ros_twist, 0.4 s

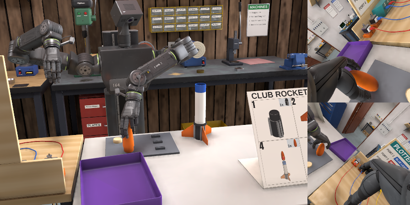R 440 -316 286, 0 0 -100, 100 0 0, 81, tips 13 -10 103, 18 89 104, 3 90 105, -11 90 102, -24 88 86. L 586 -76 88, 0 0 -100, -91 42 0, 60, tips 13 -2 104, 20 -75 105, 5 -76 106, -8 -34 55, -18 -32 50. Base. Camera 1682 -209 533, -94 20 -29, 22 97 -3

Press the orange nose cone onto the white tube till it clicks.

right_twist: {linear: {x: 0.000, y: 0.000, z: 0.000}, angular: {x: 0.00, y: 0.00, z: 0.00}}
right_gripper: {position: 0.081}
right_thumb: {thumb_x: 0.000, thumb_y: 0.000, thumb_z: 0.000}
right_index: {index_x: 0.000, index_y: 0.000, index_z: 0.000}
right_middle: {middle_x: 0.000, middle_y: 0.000, middle_z: 0.000}
right_ring: {ring_x: 0.000, ring_y: 0.000, ring_z: 0.000}
right_little: {little_x: 0.000, little_y: 0.000, little_z: 0.000}
left_twist: {linear: {x: 0.002, y: 0.000, z: -0.001}, angular: {x: 0.00, y: 0.00, z: 0.00}}
left_gripper: {position: 0.061}
left_thumb: {thumb_x: 0.000, thumb_y: 0.000, thumb_z: 0.000}
left_index: {index_x: 0.000, index_y: 0.000, index_z: 0.000}
left_middle: {middle_x: 0.000, middle_y: 0.000, middle_z: 0.000}
left_ring: {ring_x: 0.000, ring_y: 0.000, ring_z: 0.000}
left_little: {little_x: 0.000, little_y: 0.000, little_z: 0.000}
cmd_vel: {linear: {x: 0.000, y: 0.000}, angular: {z: 0.000}}
